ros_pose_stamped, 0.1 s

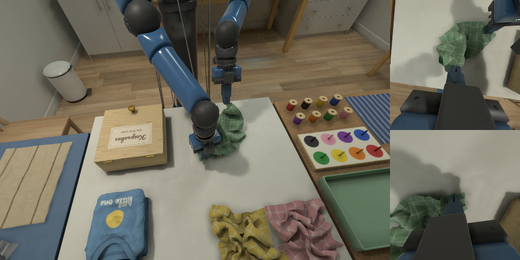R 513 26 13, 0 -1 -100, 25 -97 1, 2. L 351 134 115, 38 0 -92, 0 -100 0, 2. Base. Camera 826 -25 609, -58 4 -81, 12 99 -4
right_pose: {position: {x: 0.5127, y: 0.0264, z: 0.0133}, orientation: {x: 0.992, y: 0.127, z: 0.001, w: 0.003}}
right_gripper: {position: 0.0016}
left_pose: {position: {x: 0.3508, y: 0.1342, z: 0.1148}, orientation: {x: -0.981, y: -0.001, z: -0.196, w: 0.002}}
left_gripper: {position: 0.0017}
base: {forward: 0.0000, left: 0.0000, turn_left: 0.000}

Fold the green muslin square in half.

right_pose: {position: {x: 0.5123, y: 0.0259, z: 0.0120}, orientation: {x: 0.992, y: 0.127, z: 0.000, w: 0.003}}
right_gripper: {position: 0.0000}
left_pose: {position: {x: 0.3386, y: 0.1285, z: 0.0897}, orientation: {x: -0.984, y: -0.001, z: -0.180, w: -0.002}}
left_gripper: {position: 0.0000}
base: {forward: 0.0000, left: 0.0002, turn_left: 0.000}
